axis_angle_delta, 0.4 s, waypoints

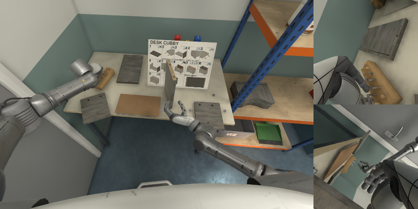R 560 -140 927, 100 8 0, -8 100 0, 45, tips 14 20 134, 25 81 135, 6 81 135, -11 83 132. L 818 320 911, 21 36 -91, -87 50 0, 5, tips 16 -35 134, 17 -65 136, 7 -47 80, -11 -43 71. Base. Head -5 56. Camera 127 -6 1585, 56 -5 -83, -9 -100 0

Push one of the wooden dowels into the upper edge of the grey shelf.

right position: 2.0 0.2 0.1; rotation: -0.73 0.68 0.00 0.3; gripper: 4.5; thumb: 0.0 0.0 0.0; index: 0.1 0.1 0.0; middle: 0.0 0.0 0.1; ring: 0.0 -0.1 0.0
left position: 0.1 0.1 -1.5; gripper: 0.5; thumb: 0.0 0.0 0.0; index: 0.0 -0.1 0.0; middle: 0.1 0.0 0.1; ring: 0.0 0.0 -0.1
base: 0.0 0.0 0.0
